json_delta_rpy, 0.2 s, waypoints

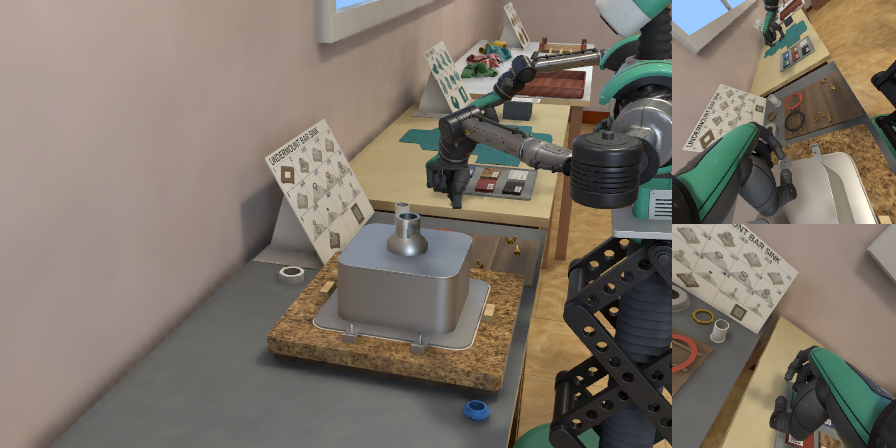R 416 -430 984, 1 1 -100, 100 -10 0, 13, tips 17 27 107, 17 67 108, 6 43 74, -10 40 66, -21 39 59. L 374 177 999, 1 -1 -100, -34 94 -1, 7, tips 17 -31 107, 18 -62 108, 7 -44 65, -10 -42 58, -21 -41 53. Base. Camera 144 1618 1513, 29 -89 -36, -95 -31 0

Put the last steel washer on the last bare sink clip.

{"right": {"position": {"x": 0.0, "y": -0.2, "z": -0.1}, "thumb": {"thumb_x": 0.0, "thumb_y": -0.1, "thumb_z": 0.0}, "index": {"index_x": -0.1, "index_y": -0.2, "index_z": 0.0}, "middle": {"middle_x": 0.0, "middle_y": 0.1, "middle_z": 0.2}, "ring": {"ring_x": 0.0, "ring_y": 0.0, "ring_z": 0.1}, "little": {"little_x": 0.3, "little_y": 0.0, "little_z": 0.0}}, "left": {"position": {"x": 1.6, "y": 58.2, "z": 17.6}, "rotation": {"roll": 0.5, "pitch": 0.3, "yaw": 13.4}, "grip": 0.00, "thumb": {"thumb_x": 0.1, "thumb_y": -4.0, "thumb_z": -2.1}, "index": {"index_x": 0.8, "index_y": 4.8, "index_z": -2.3}, "middle": {"middle_x": 0.0, "middle_y": 0.0, "middle_z": 0.2}, "ring": {"ring_x": -0.5, "ring_y": 0.0, "ring_z": 0.4}, "little": {"little_x": -0.5, "little_y": 0.0, "little_z": 0.6}}}
